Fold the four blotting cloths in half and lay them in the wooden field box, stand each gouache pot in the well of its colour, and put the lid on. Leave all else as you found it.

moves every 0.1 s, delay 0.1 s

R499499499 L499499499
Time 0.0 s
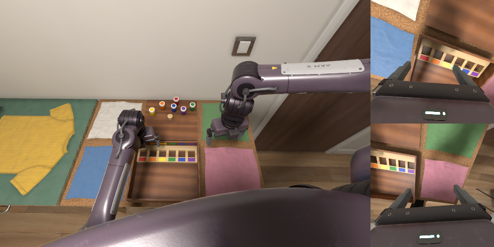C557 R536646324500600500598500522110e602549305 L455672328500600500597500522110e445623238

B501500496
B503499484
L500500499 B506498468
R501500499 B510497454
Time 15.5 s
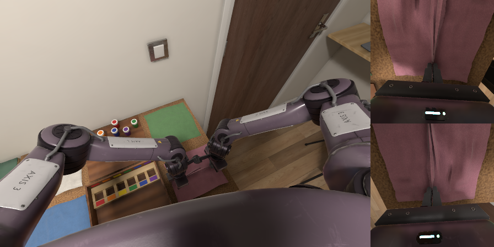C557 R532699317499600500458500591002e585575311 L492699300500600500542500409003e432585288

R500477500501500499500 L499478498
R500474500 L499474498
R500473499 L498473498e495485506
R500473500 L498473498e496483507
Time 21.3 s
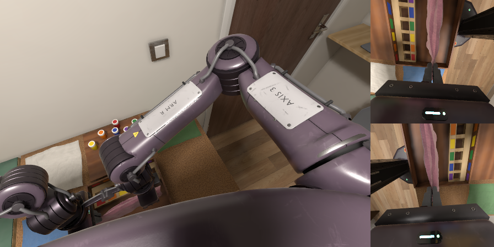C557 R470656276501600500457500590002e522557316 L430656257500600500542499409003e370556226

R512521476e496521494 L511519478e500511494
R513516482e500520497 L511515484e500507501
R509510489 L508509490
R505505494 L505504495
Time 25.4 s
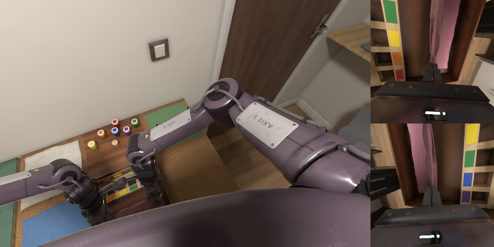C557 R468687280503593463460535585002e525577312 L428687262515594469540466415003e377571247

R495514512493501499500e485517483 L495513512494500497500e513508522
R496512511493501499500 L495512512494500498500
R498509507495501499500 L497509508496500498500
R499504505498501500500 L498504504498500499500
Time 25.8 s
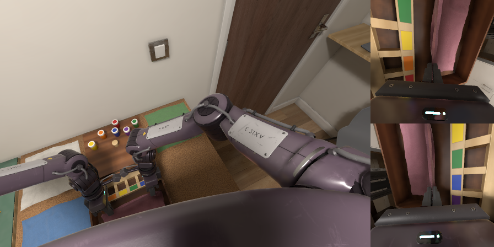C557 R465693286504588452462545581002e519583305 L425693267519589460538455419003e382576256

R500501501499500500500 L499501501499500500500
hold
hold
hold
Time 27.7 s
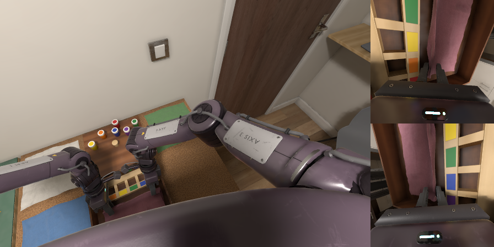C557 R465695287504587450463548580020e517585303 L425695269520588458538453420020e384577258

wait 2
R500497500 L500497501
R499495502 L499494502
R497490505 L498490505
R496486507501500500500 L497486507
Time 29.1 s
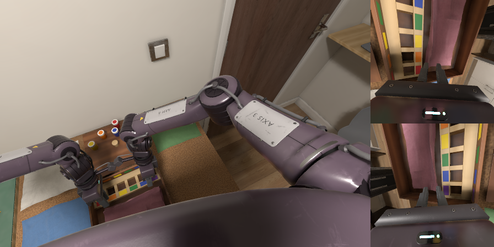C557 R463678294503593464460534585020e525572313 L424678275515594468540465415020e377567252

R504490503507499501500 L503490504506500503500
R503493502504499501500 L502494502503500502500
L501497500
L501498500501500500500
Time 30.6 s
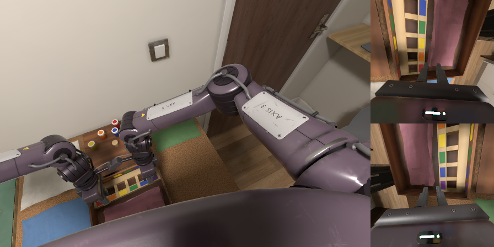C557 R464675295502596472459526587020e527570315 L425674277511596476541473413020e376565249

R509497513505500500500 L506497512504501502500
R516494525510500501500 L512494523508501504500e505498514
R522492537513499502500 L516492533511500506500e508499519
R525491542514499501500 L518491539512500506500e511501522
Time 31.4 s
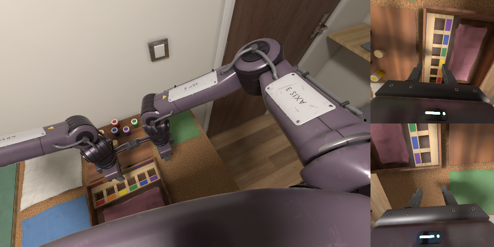C557 R480668325500600499458501591050e542557322 L437668305500600499542499409050e384565266

R524493541 L522493540
R525494541 L524493541
R524493541 L524493541
R522493541 L524493540
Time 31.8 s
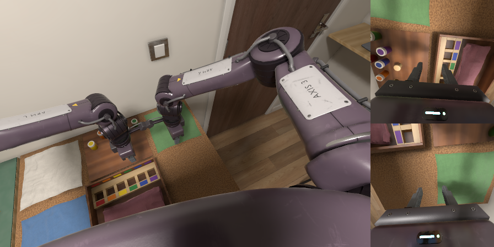C557 R490665343500600500458500591050e549554322 L447666323500600499542499409050e396565278

R522494541 L523493540
R521494541 L521493541e540496526
R519493542 L519493543
R516491543 L516492544
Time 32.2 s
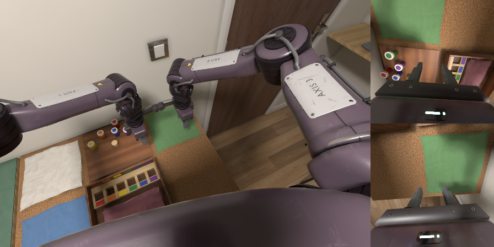C557 R499663362500600500458500591050e549553322 L456663341500600499542499409050e413565289

R514492541 L512492543
R510492536 L507491538
R507493530 L502493532
R505493525 L500493527e557500508
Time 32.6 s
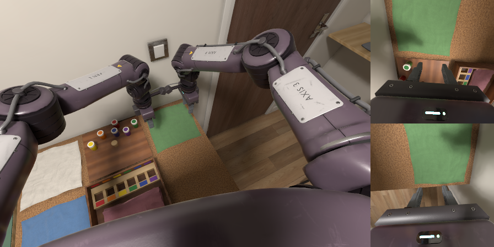C557 R504661377500600500458500591050e544555321 L460661357500600499542499409050e428564294

R504494518 L499495519e559505502
R502495510 L499493513e550510497
R500496503 L500495504e529508497
hold
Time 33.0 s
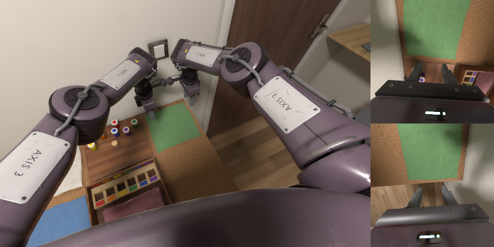C557 R505659386500600500458500591050e533560319 L461659366500600499542499409050e452566295

hold
R501499495
hold
hold
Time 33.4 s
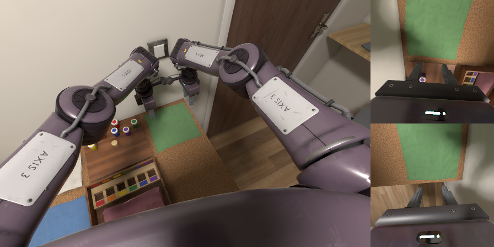C557 R505659386500600500458500591050e533560319 L460659367500600499542499409050e452566295

hold
hold
R501499495
R501499494
R501498493
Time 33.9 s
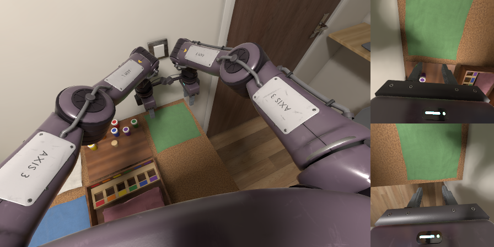C557 R505659385500600500458500591050e534560319 L460659367500600499542499409050e452566295

hold
hold
R502499496
hold
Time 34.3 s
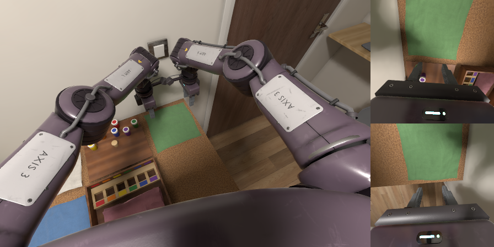C557 R505658385500600500458500591050e534559319 L460659367500600499542499409050e452566295

hold
R501501496 L499501494
R501507496e493517497 L499507494e501510500
R501515496e493524497 L499514494e501518500
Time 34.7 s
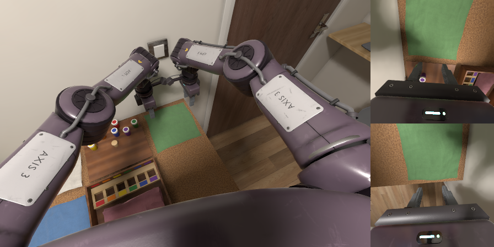C557 R505659385500600500458500591050e534561319 L460659367500600500542500409050e452567295

R500521496e493527497 L499519495e502522499
R501523497e491529496 L499523496e504524499
R501522496e493528496 L500522495e503523499
R501518496e495525498 L500518494e501521500
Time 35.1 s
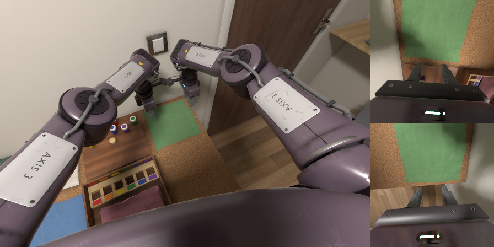C557 R505661385500600500458500591050e533563318 L460661367500600499542499409050e453568294

R501517496e496524498 L499517494e500521500
R501518496e495524498 L498518495e500521500
R501519496e495524498 L499518495e500521500
R501518496e495524498 L499518495e500521500
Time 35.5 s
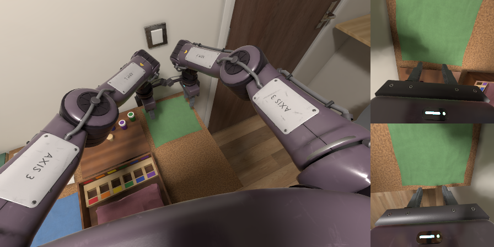C557 R505660385500600500458500591050e533563319 L460661367500600499542499409050e453568295

R501518496e496524498 L499518495e500521500
R501518496e496524498 L499518495e500521500
R501519496e495525498 L499518495e500521500
R501519496e495525498 L499519495e500521500
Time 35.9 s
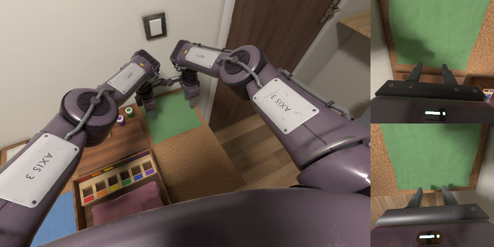C557 R505660385500600500458500591050e533563319 L460660367500600499542499409050e453568295

R501518496e496524498 L499517495e500520500
R501514496e498520499 L499513495e498518501
R501507496e499513500 L499506495e498512501
Le499505500
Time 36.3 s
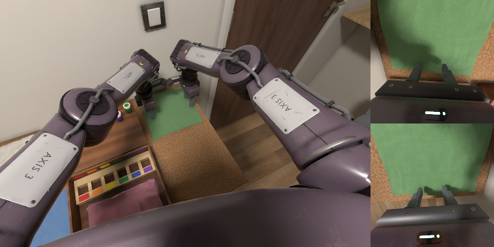C557 R505659385500600500458500591050e534561319 L460659367500600499542499409050e452567295

hold
hold
hold
hold
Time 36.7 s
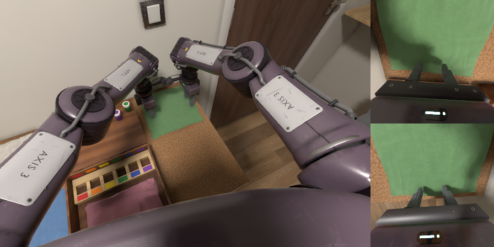C557 R505659385500600500458500591050e534560319 L460659367500600500542499409050e452566295

R501500497 L500500495
R501502497 L500502495e496500500
R501505496 L499504494
R501506496 L498506493
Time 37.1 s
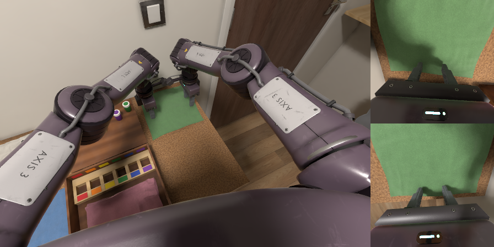C557 R505659385500600500458500591050e533561319 L460660367500600500542500409050e451566295

R501507497 L499508493501499500500e497504499
R501508496500499500500 L499507493e495503500
R500505496 L499505494e498502501
R501503496 L499503495e501502500
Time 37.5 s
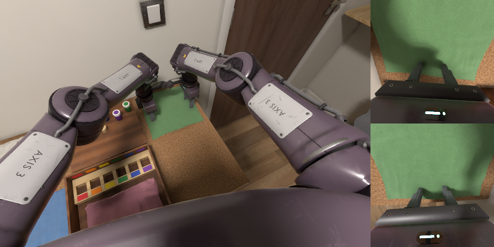C557 R505663385500600500457500590050e531565318 L460663366500600500543500410050e448566296

Le503503499
hold
hold
hold
R501503496500500500497 L499502495500500501497
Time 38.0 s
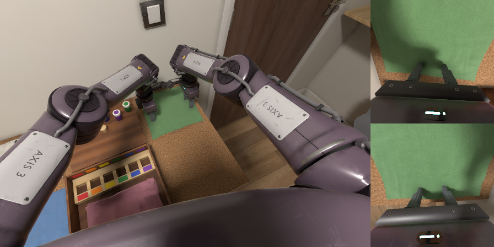C557 R505663386500600500457500590050e530566318 L460663366500600501543500410050e448566296

hold
hold
L499502496500500500497
hold
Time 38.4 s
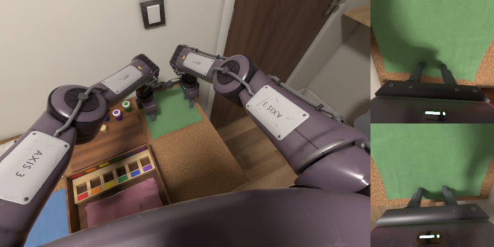C557 R505663386500600500457500590048e530566318 L460663366500600500543500410045e448566296

R501503496500500500497 L498502497500500500497
hold
R501503496500500500497 L498502497500500500497
hold
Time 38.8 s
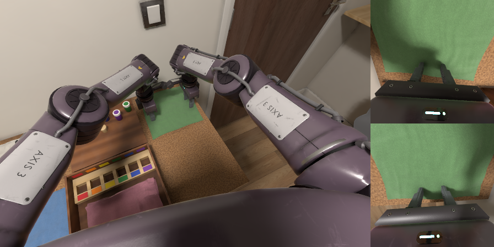C557 R505663386501600500457500590044e530565318 L460663366500600500543500410041e448566296

R501503496500500501497 L498502496500501501497
hold
R501503497500500500497 L499502496500500500497
hold
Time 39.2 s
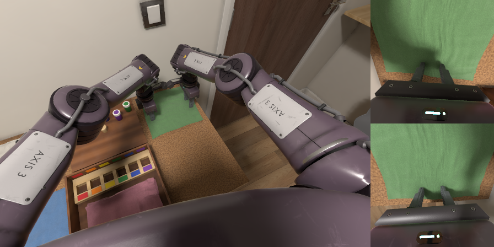C557 R505663385500600500457500590041e530565318 L460663366500600500542500409036e448566296

R500503497500500500497 L498502497500500500497
hold
R501503496500500500497 L498502497500500500497
hold
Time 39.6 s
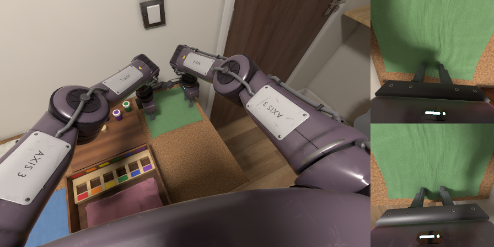C557 R505663386500600500457500590037e530565318 L460663366500600500542500409032e448566296

R501503497500500500497 L499502496500500500497
hold
R501503496500500501497 L499502496500500500497
hold
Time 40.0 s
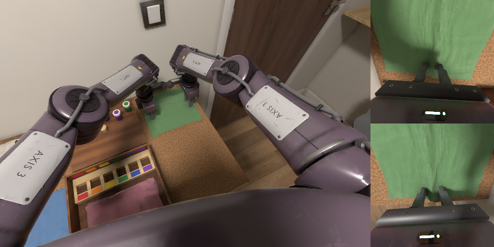C557 R505663386500600500457500590033e530566318 L460663366500600500542500409028e448566296

R501503496500500500497 L499502497500500501497
hold
R501503497500500500497 L499502496500500500497
hold
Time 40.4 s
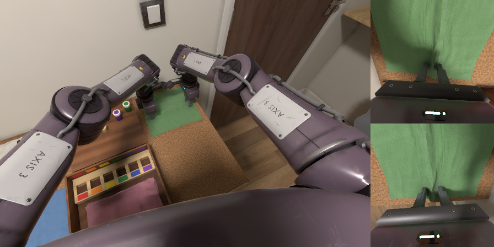C557 R505663385500600500457500591029e530565318 L460663366499600500542500409023e449566296

R501503497500500500497 L498502497500500500497
hold
R501503497500500500497 L499502497500500500497
hold
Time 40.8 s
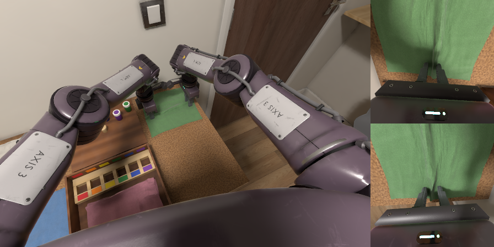C557 R505663386500600500457500591025e530566318 L460663366500600500543500409019e449566296

R501503496500500500497 L499502496500500500497
hold
R501503496500500500497 L499502496500500500497
hold
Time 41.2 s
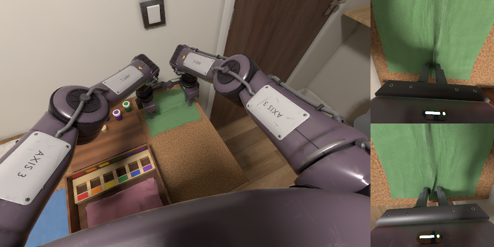C557 R505663386501600500457500591021e530565318 L460663366500600500543500409014e448566296

R501503497500500501497 L499502497500500500497
hold
R501503497500500500497 L499502496500500500497
R501503497
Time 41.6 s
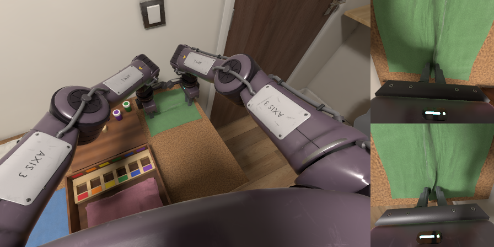C557 R505663386500600500458500591017e530566318 L460663366500600500543500409009e448566296

R501503497500500500497 L499502497500500500497
hold
R501503497500500500497 L498502498
hold
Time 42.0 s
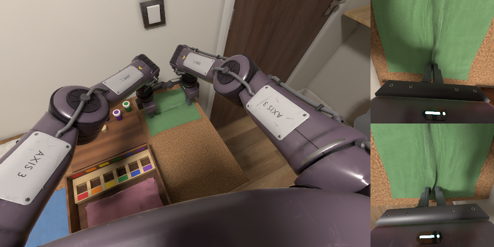C557 R505663386500600500457500591014e530566318 L460663366500600500543500409005e448566296

R501503496500500500497
hold
R501503496499500500497
hold
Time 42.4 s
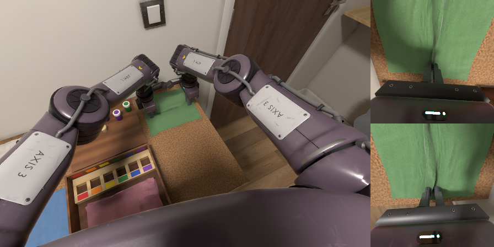C557 R504663386500600501457499590009e530565318 L460663366500600500542500409005e449566296

R502503496500500500497
hold
hold
hold
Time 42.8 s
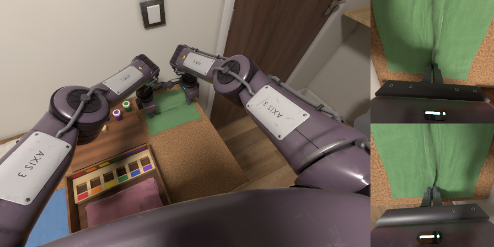C557 R505663386500600501457500590005e530566318 L460663366500600500542500409005e449566296

hold
R501500496 L498500498
R502496496499500500500 L498496497
R502490495 L499489496
R502483494 L501482494500500500495
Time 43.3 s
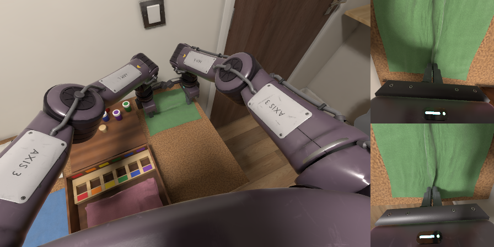C557 R505662384500600499457501590003e532563318 L460662365500600500542500409003e445564296

R502483494 L501483493
R502489494 L501489493
hold
hold
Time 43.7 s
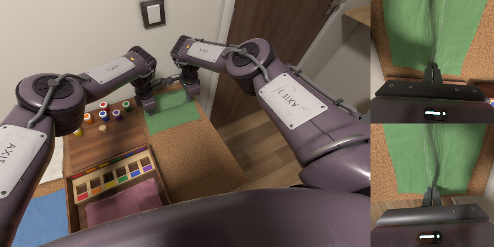C557 R505657384500600500457500590003e536559320 L461657364500600500543500409002e440560297

hold
L499499497
hold
hold
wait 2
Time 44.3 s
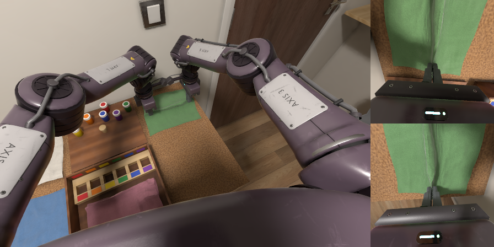C557 R505657384500600500457500590003e536559320 L460657364500600500542500409002e440560297

R501499497 L498499495
R501499498 L498499494
hold
hold
